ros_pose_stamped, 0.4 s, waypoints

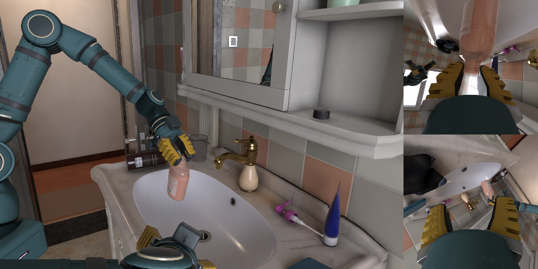R 624 24 162, -21 83 -52, -91 2 41, 72. L 521 349 186, 65 -42 -64, 53 85 -2, 23. Camera 756 -312 481, -25 92 -31, 96 26 0
right_pose: {position: {x: 0.6240, y: 0.0242, z: 0.1618}, orientation: {x: -0.535, y: 0.688, z: 0.449, w: 0.195}}
right_gripper: {position: 0.0715}
left_pose: {position: {x: 0.5214, y: 0.3494, z: 0.1859}, orientation: {x: 0.243, y: 0.871, z: -0.125, w: 0.408}}
left_gripper: {position: 0.0231}

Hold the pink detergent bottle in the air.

right_pose: {position: {x: 0.6346, y: 0.0438, z: 0.1493}, orientation: {x: -0.587, y: 0.550, z: 0.499, w: 0.323}}
right_gripper: {position: 0.0706}
left_pose: {position: {x: 0.5707, y: 0.2393, z: 0.1938}, orientation: {x: 0.377, y: 0.795, z: -0.224, w: 0.420}}
left_gripper: {position: 0.0064}
